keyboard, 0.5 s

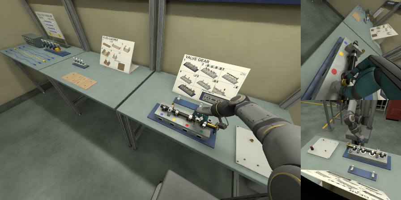R 253 490 335, 1 100 -1, -70 1 72, 11, tips 12 22 105, 12 56 106, 5 37 61. Base. Camera 596, 0 71 71, 100 0 0

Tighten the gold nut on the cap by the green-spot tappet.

> d1 q16 j1 x11 thumb 1 5 0 index 1 -8 0 middle 0 0 2
